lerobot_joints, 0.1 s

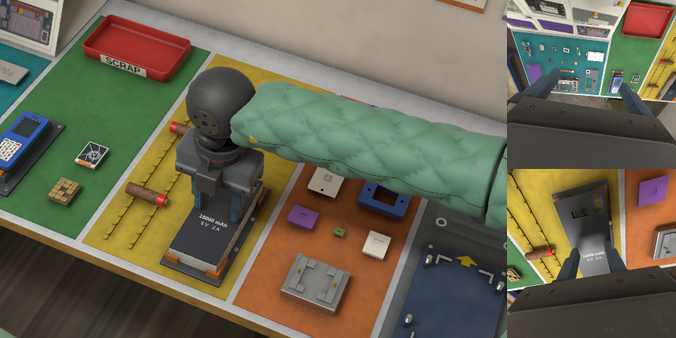R joints 109 21 -99 117 -75 80 -95, 583 97 52, 0 1 -100, 13 -99 -1, 46. L joints 153 66 -134 92 112 -105 19, 676 604 303, 0 0 -100, 0 -100 0, 110. Torso joints 474. Camera 6 -255 932, 57 30 -76, 51 -86 5
{"right_j1.pos": 109.4, "right_j2.pos": 21.2, "right_j3.pos": -99.1, "right_j4.pos": 116.5, "right_j5.pos": -75.0, "right_j6.pos": 79.9, "right_j7.pos": -95.0, "right_grip.pos": 42, "left_j1.pos": 152.8, "left_j2.pos": 66.3, "left_j3.pos": -133.6, "left_j4.pos": 92.0, "left_j5.pos": 112.0, "left_j6.pos": -104.8, "left_j7.pos": 19.5, "left_grip.pos": 100, "t1.pos": 474.4}

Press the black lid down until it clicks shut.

{"right_j1.pos": 109.4, "right_j2.pos": 21.1, "right_j3.pos": -99.1, "right_j4.pos": 116.5, "right_j5.pos": -75.1, "right_j6.pos": 80.0, "right_j7.pos": -94.9, "right_grip.pos": 42, "left_j1.pos": 152.8, "left_j2.pos": 66.3, "left_j3.pos": -133.6, "left_j4.pos": 92.0, "left_j5.pos": 112.0, "left_j6.pos": -104.8, "left_j7.pos": 19.5, "left_grip.pos": 100, "t1.pos": 474.4}
